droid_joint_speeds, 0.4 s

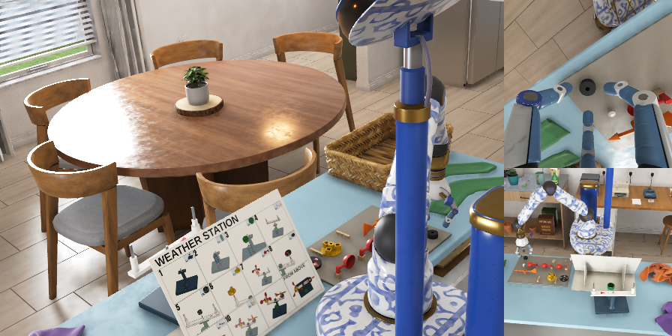R joints 68 41 1 99 -1 40 -94, 244 -445 58, 0 1 -100, 89 46 0, 54, tips 0 -35 147, 31 18 146, -30 18 147. Torso joints 584. Base. Camera -583 975 1048, 67 -60 -43, -70 -71 -10

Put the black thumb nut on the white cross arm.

[-0.01, 0.12, -0.01, 0.03, -0.01, -0.18, 0.01, 0.70, 0.000, 0.016, 0.000, -0.014, -0.007, 0.000, 0.015, -0.006, 0.000, 0.000, 0.000, 0.000, 0.000]
